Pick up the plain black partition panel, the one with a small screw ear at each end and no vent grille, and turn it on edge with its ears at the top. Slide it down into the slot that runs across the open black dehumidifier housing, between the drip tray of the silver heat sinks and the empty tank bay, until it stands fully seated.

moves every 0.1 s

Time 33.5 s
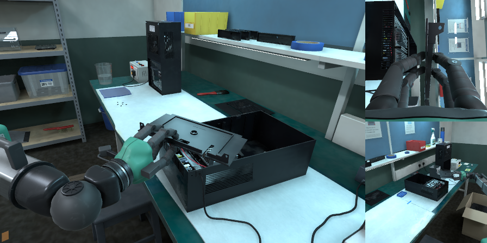C526 R490566372553498585499400499000t519495645i518506646m482505646r482493646e435568331

R500476500e501479499
R500476500e501479500
R500475500e501479500
R500475500e501479500
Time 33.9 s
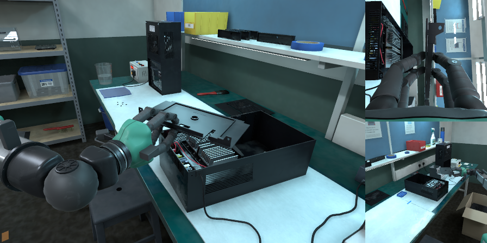C526 R490556372553498585499400499000t519495645i518506646m482505646r482493646e435558331

R500475500e501479500
R500475500e501479500
R500476500e501479499
R500476500e501479500
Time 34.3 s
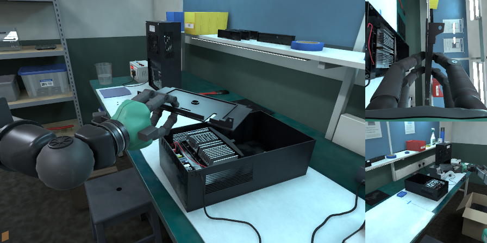C526 R490546372553499585499400499000t519495645i518506646m482505646r482493646e435548331

R500475500e501479500
R500475500e501479500
R500475500e501479499
R500475500e501479499
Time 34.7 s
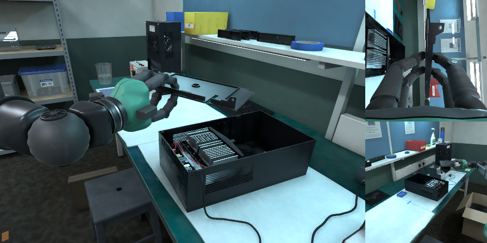C526 R490536372553498585499400499000t519495645i518506646m482505646r482493646e435538331

R500475500e501479499
R500475500e501479499
R500476500e501479500
R500476500e500479500
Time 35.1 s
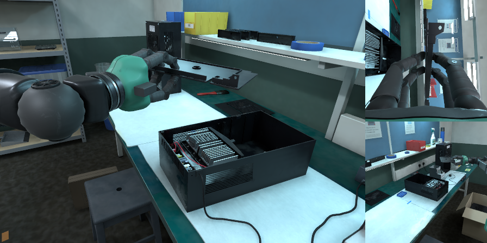C526 R490526372553499585499400499000t519495645i518506646m482505646r482493646e435528331

R500475500e500479500
R500475500e500479500
R500475500e500479500
R500475500e500479500
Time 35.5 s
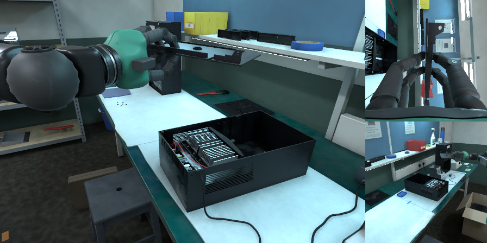C526 R491516372553498585499400499000t519495645i518506646m482505646r482493646e435518331

R499475500e500479500
R499476500e500479500
R500476500e501479499
R500476500e501479499
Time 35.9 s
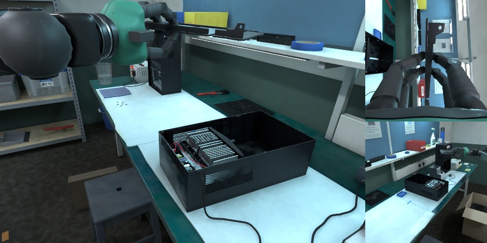C526 R490506372553499585499400499000t519495645i518506646m482505646r482493646e435508331

R500477500e501479500
R500480500e501479499
R500484500e501482499
R500489500e501488500
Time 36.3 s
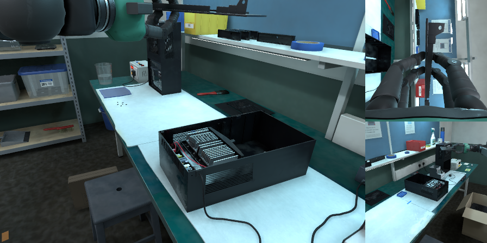C526 R490498372553500585500400500000t519495645i518506646m482505646r482493646e435499331

R500493500e501494499
R500496500
hold
hold
hold
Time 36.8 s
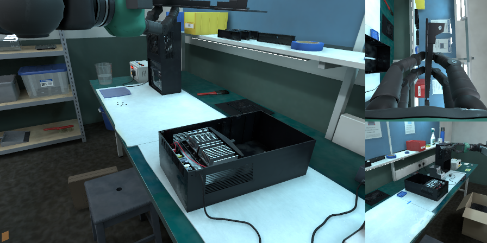C526 R490497372553500585500400500000t519495645i518506646m482505646r482493646e435497331

R505508504496501502500
R510518509492502505500
R515526513489503507500
R518531516487504509500
